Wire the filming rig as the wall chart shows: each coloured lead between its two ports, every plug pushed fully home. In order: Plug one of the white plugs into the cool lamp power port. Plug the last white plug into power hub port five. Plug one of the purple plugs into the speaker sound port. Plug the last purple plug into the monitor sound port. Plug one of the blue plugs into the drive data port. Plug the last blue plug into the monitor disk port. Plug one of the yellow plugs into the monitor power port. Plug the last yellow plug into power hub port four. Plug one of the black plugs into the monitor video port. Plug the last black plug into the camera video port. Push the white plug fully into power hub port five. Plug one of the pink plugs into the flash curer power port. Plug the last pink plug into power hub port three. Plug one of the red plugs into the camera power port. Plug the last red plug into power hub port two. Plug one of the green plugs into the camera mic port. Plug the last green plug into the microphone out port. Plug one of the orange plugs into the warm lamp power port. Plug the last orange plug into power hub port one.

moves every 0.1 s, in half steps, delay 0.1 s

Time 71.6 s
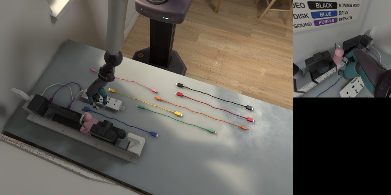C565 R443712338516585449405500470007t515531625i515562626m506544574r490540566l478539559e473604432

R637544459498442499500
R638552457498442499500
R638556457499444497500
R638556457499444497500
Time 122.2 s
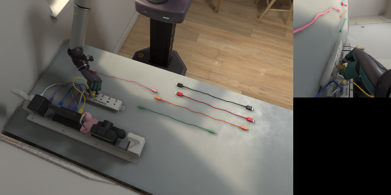C565 R422741369487566426593482468003t512535623i516561626m507545563r490543556l478542550e432636452

R496522500502502501500e493520501
R498522499504502511500
R498520499505500513500i505466485
hold
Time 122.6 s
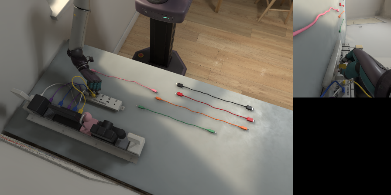C565 R422742369488566426593480468001t509538622i516563627m507545563r490543556l478542550e431638452

hold
hold
R498510499l500500501
R498508499t508515494i504474489m500500502r500499502
R499506497t506501500i500490496m500499505r500499504l501498505
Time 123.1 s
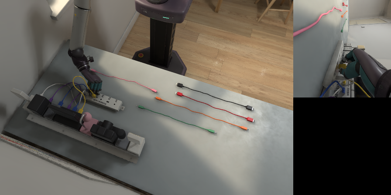C565 R422742369486566426593484468001t509538622i516563627m507545563r490543556l478542551e432637452

R501504498t506491502i500502498m500497508r500496507l501498507
R501500498503502503500t505491502i500504499m500499509r500498508
R503496499502502505500t504491501i500504499r500499505l500499504
R504492500502504510500t504491501r500501503l500500502
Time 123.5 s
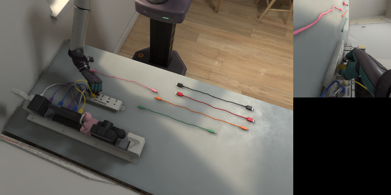C565 R422743368485567427593485467007t513532623i515565625m507543572r490540564l478539558e432637452

R507490499501504513500t505492501i500501500r500500501
R507490499502504516500i500500501r500500501
R510488498502504516500t502497501
R507488499503502514500t499502500
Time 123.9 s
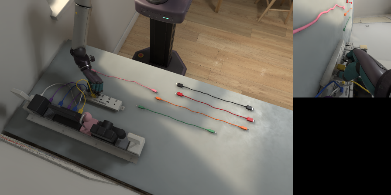C565 R422742368478566428593493465017t517524625i515567626m507543574r490540566l478539559e433633452

R507490499503502512500t498504500
hold
R504496502t499502500
hold
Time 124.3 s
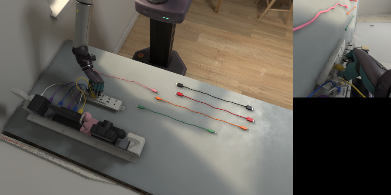C565 R423740368473566430593500464013t516527625i515567626m507543574r490540566l478539559e435629452

hold
hold
hold
Rt499506500i500494500
hold
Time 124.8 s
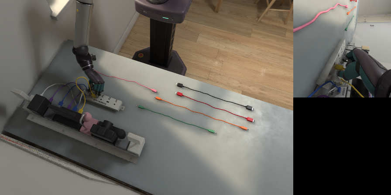C565 R423740368473566430593500464013t516527625i515567626m507543574r490540566l478539559e435629452

Rt500506500i501493500
Rt500499500i501493500
Rt500503499i500496499
Rt501515496i502486495m500500499r500500499l501500499
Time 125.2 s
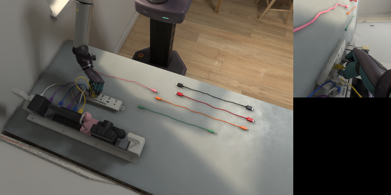C565 R423740368473566430593500464007t515531625i516561626m507543574r490540566l478539559e435629452

Rt503526491i504477490m500500497r500500497l501500497
Rt504532487i506471486
Rm500500497r500500497
Rm500500497r500500497l500500498
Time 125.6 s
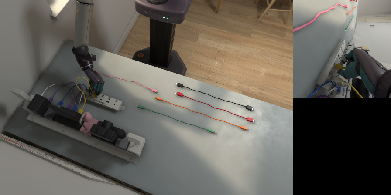C565 R423740368473566430593500464004t515532625i516559626m507544571r490540563l479539557e435629452

Rm500500497l500500498
Rm500500497r500500497l501501498
Rm500500497r500500497l501501498
hold
